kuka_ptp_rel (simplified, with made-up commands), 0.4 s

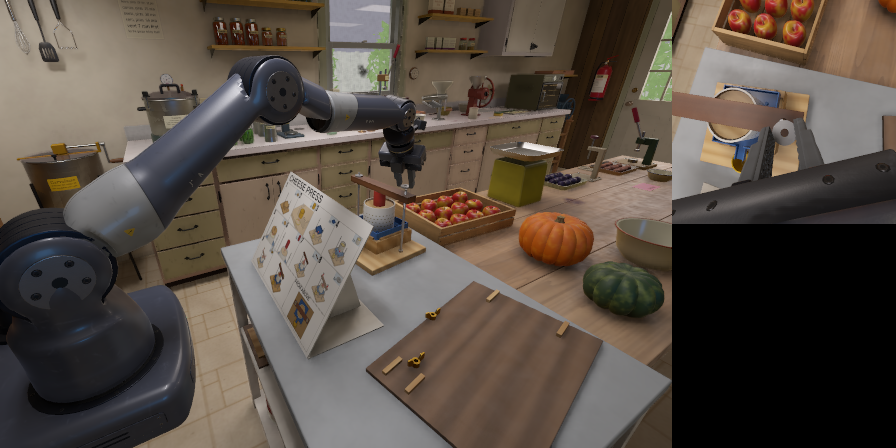R joints -13 65 30 10 57 158, 787 197 255, 42 24 -88, 51 -86 0, 25. Torso joints 577. Base. Camera 204 -461 541, 43 79 -43, 87 -48 -1

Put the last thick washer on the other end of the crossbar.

PTP_REL {A1 -0.28, A2 2.29, A3 -3.58, A4 -0.29, A5 1.22, A6 0.59}
GRIP(20.9)
